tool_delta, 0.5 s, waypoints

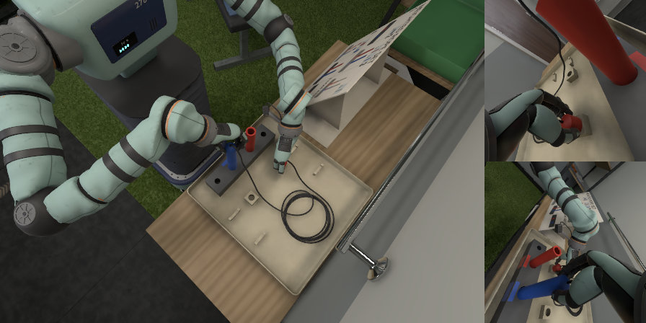R -36 571 257, 5 99 -14, 94 0 35, 21, tips 12 22 104, 20 56 106, 6 56 105. L 113 704 267, 14 99 -4, 27 0 96, 21, tips 13 -22 104, 20 -55 105, 5 -56 105. Base. Camera 1469, -1 93 36, 100 1 0

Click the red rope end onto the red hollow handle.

R500500504500500500504t500498500i500502500m500502500 L499501492500500500486t500491498i500506498m500505499 B500500500
